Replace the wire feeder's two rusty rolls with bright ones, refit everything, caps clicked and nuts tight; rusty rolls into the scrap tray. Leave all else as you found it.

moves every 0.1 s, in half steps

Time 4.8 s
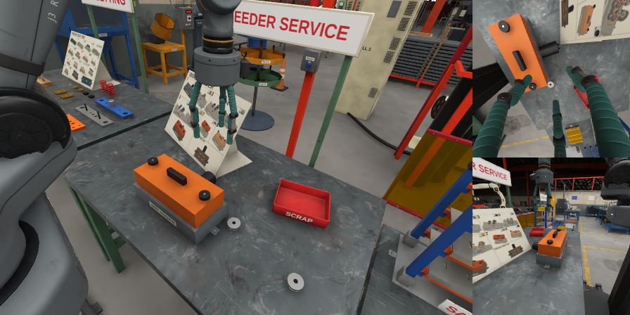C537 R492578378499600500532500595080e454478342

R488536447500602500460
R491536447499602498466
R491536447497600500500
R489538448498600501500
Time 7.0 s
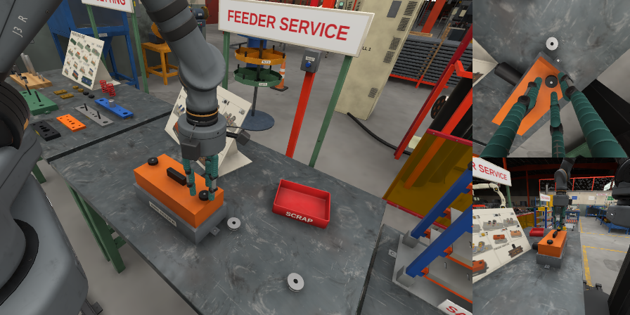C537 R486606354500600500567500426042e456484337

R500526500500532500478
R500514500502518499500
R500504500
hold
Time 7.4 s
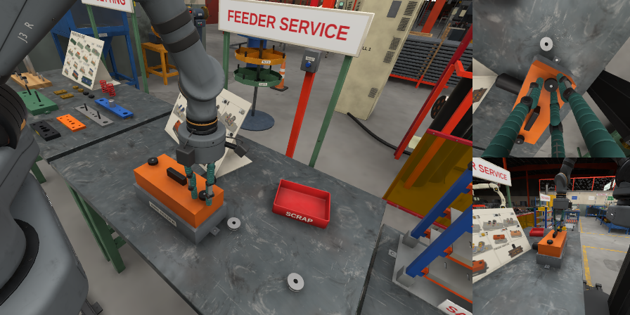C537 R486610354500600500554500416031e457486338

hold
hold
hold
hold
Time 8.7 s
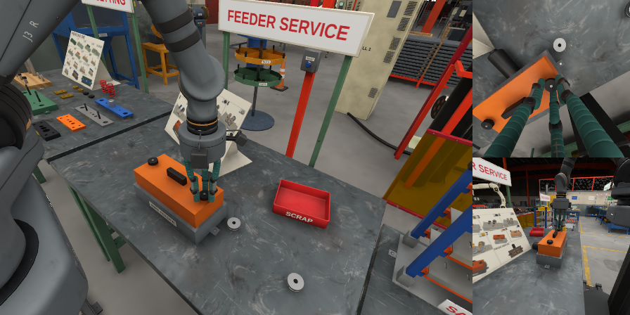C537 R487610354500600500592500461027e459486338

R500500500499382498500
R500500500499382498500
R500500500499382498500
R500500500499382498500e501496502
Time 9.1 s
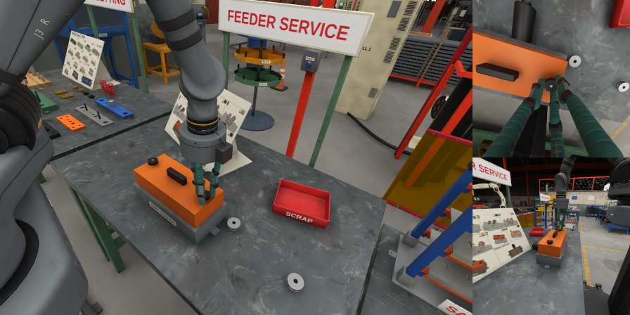C537 R487610354500600500588500547027e460485339

R500500500499382498500
R500500500499382498500
R500500500499382498500
R500500500499382498500
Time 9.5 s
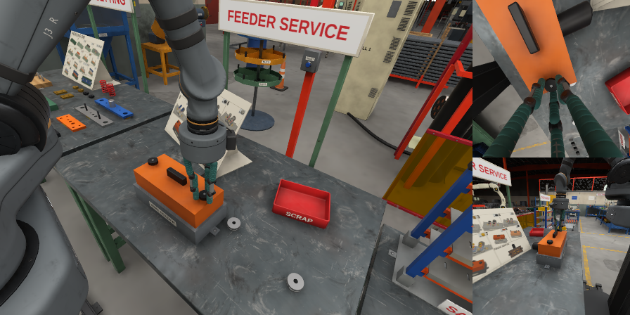C537 R487610354500600500518500598027e462484340

R500500500499382498500
R500500500499382498500e498498501
R500500500499382498500
R500500500499382498500
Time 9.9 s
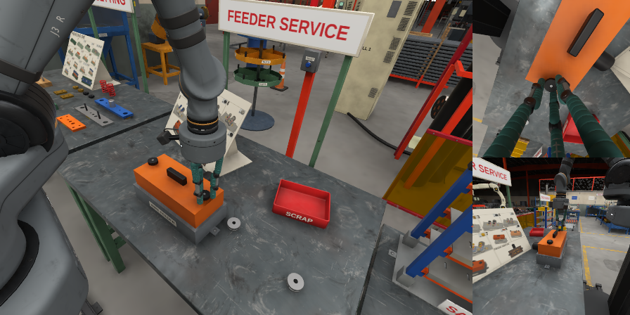C537 R487610354500600500434500576027e463483340

R500500500499382498500
R500500500500384500500
R500500500500382500500
R500500500499382498500
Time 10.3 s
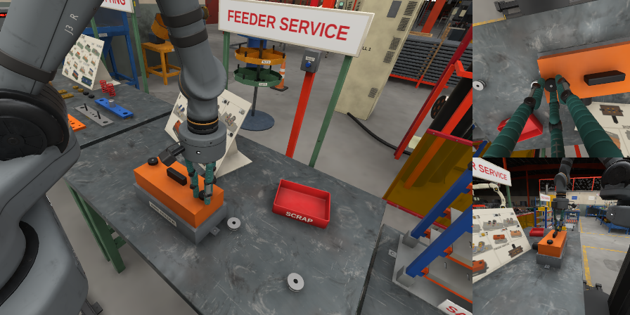C537 R487609354500600500400500496027e466482340

R500500500499382498500
R500500500500382500500
R500500500500382500500
R500500500499384498500
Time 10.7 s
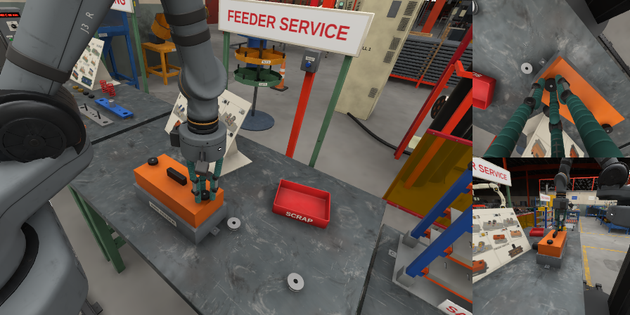C537 R487609354499600500441500419027e469481341

R500500500499382498500
R500500500500390500500e503498500
R500500500500432500500
hold
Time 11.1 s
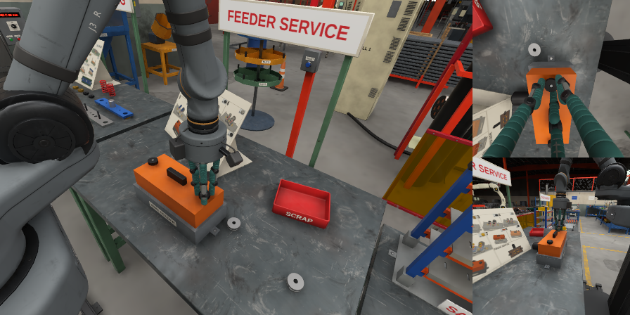C537 R487609354499600500511500401027e470480341

hold
R500500500502500499500
hold
hold
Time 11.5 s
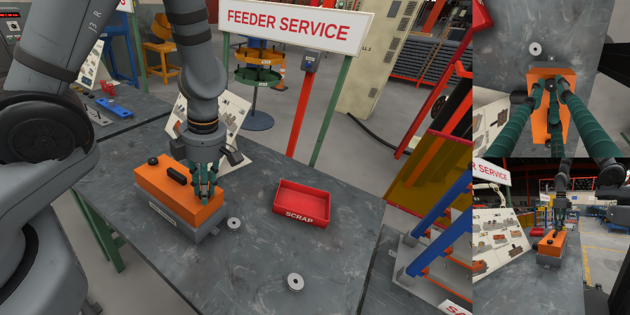C537 R487609354499600500512500401027e470480341

R500500500500550500510
R500500500500600500500
R499500498502616499500
R500500500502616499500
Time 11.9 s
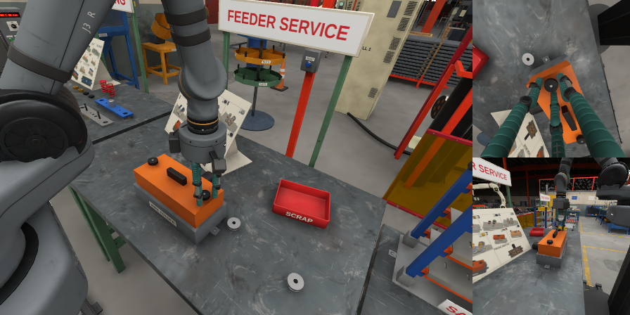C537 R486609354500600500454500411038e468481340

R500500500500618500500
R500500500498618501500
R500500500500618500500
R500500500500618500500
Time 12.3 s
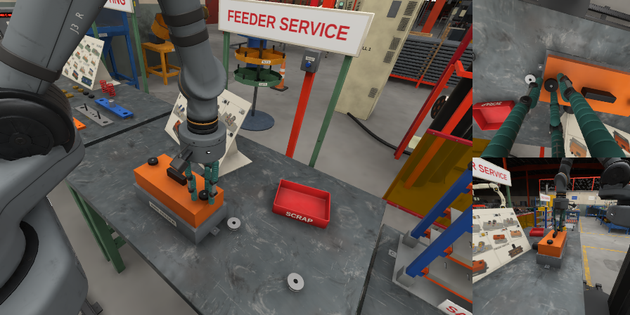C537 R486609354500600500402500480038e466481340

R500500500500618500500
R500500500500616500500
R500500500500616500500
R500500500500618500500
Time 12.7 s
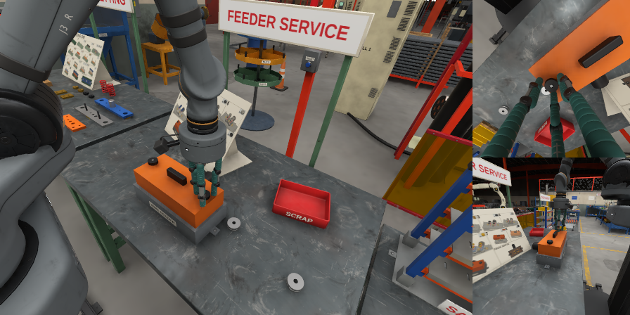C537 R487609354500600500423500564038e464482340

R500500500502618499500
R498500501502618499500e482506496
R500498500500618500500
R500498500500616500500
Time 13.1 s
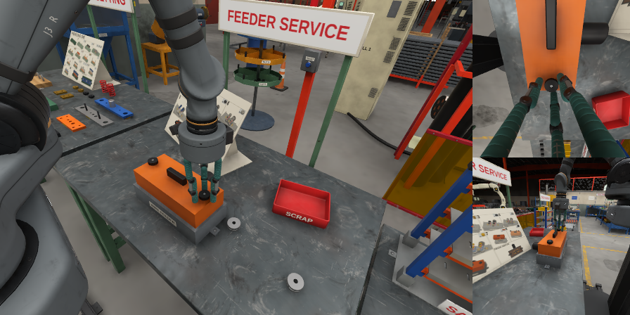C537 R486609354500600500503500600038e462484339

R501500502500616500500
R500502500500618500500
R500500500500618500500
R500500500500616500500
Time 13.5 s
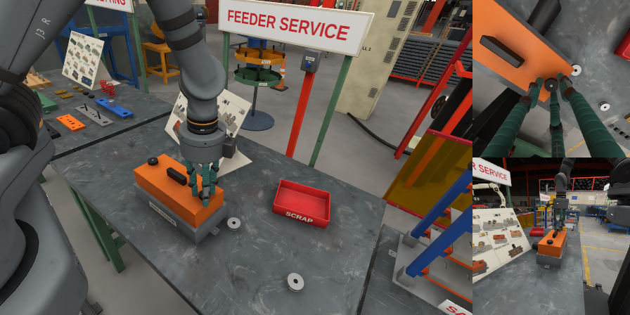C537 R486609354500600500579500561038e460485339

R500500500500618500500
R500500500500618500500
R500500500500618500500
R500500500500602500481
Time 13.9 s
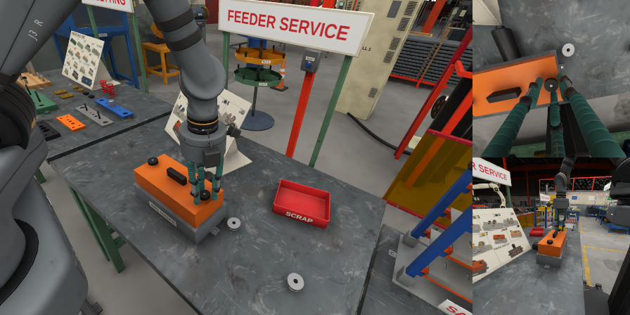C537 R487609354499600500597501476038e459485339

R500500500499518498500
R500500500499428498500e496500501
R500500500500388500500
R500500500500382500500
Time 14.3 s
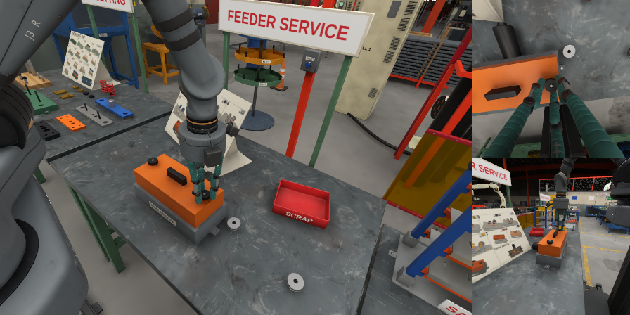C537 R487609354500600500600500504029e459485339

R500500500500382500500
R500500500500382500500
R500500500500382500500
R500500500500382500500
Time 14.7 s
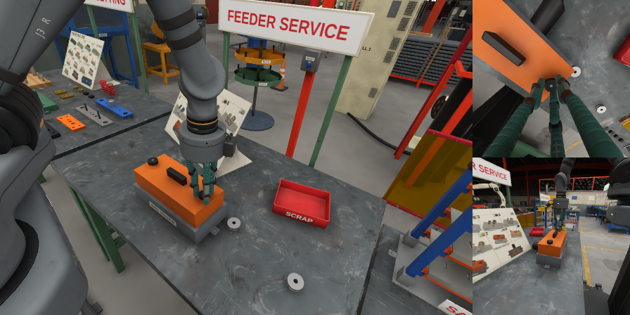C537 R487609354500600500559500581028e461484339

R500500500499382498500
R500500500499382498500
R500500500499382498500
R500500500499382498500
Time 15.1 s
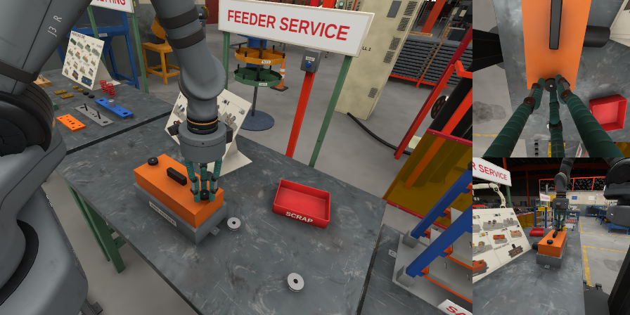C537 R487609354500600500474500597028e463483340

R500500500499380498500e501498502
R500500500499382498500
R500500500499382498500
R500500500499382498500
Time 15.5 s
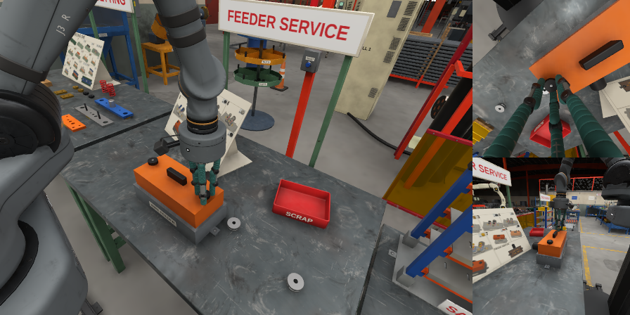C537 R487609354500600500408500540028e464482340

R500500500499382498500
R500500500499382498500
R500500500499382498500
R500500500499382498500
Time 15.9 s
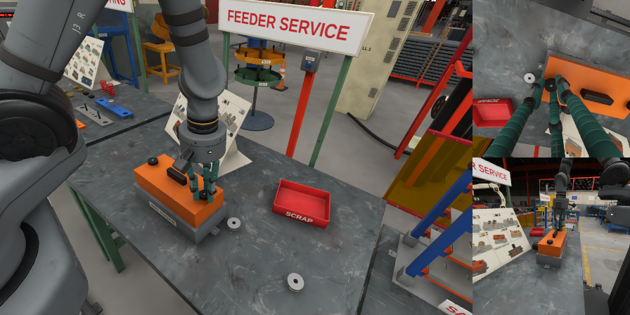C537 R487609354500600500412500453028e467481340

R500500500499382498500
R500500500499382498500e501498502
R500500500499382498500
R500500500499390498500
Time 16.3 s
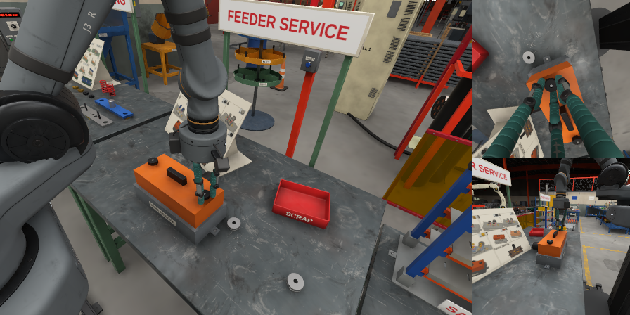C537 R487609354499600500481500402028e469480340

R500500500499432498500
R500500500502476499500
hold
hold
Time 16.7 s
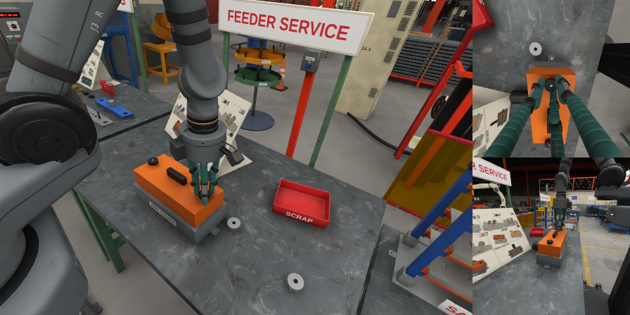C537 R487609354500600500512500401028e470480340

R500500500500550500510
R500500500500600500500
R500500500500618500500
R499500498500620500500
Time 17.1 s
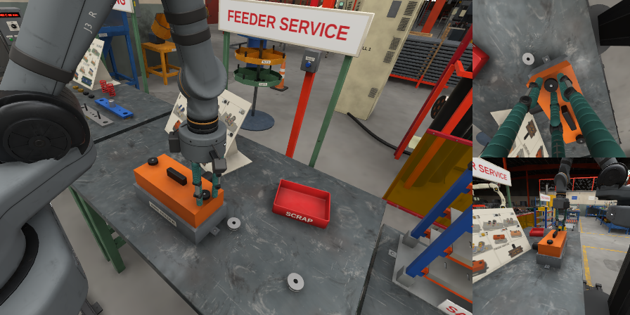C537 R486609354499600500455500411038e469480340

R500500500500618500500
R500500500500618500500
R500500500500618500500
R500500500500618500500e480504497
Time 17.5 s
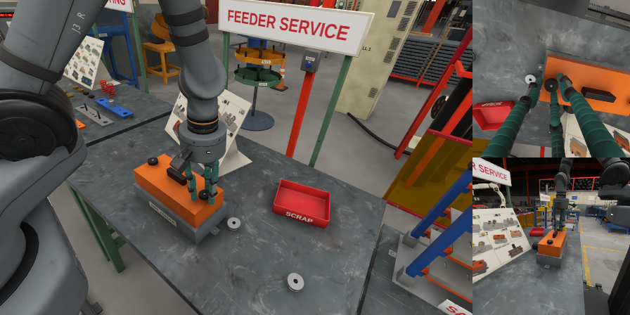C537 R486609354499600500402499480038e466481340

R500500500500616500500
R497500500500618500500
R500500500500618500500
R503500500500616500500
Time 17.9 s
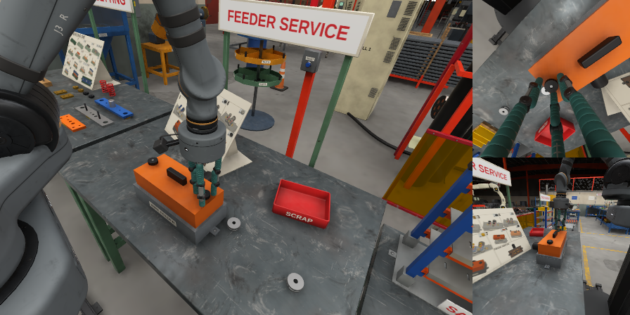C537 R486609354500600500424500564038e463483340

R500500500500616500500
R500500500500618500500
R500498500500618500500
R500498500500618500500
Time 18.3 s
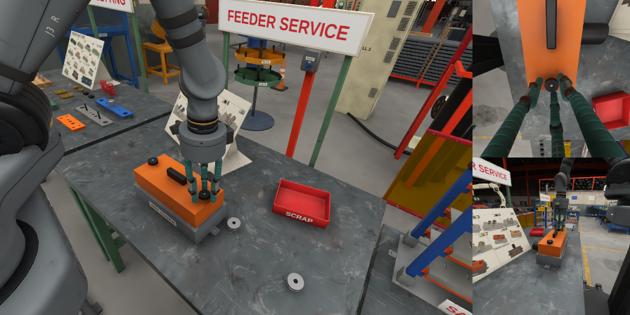C537 R486609354499600500502500600038e462483339

R500500500500618500500
R498500501500618500500
R500500500500618500500
R500500500500616500500
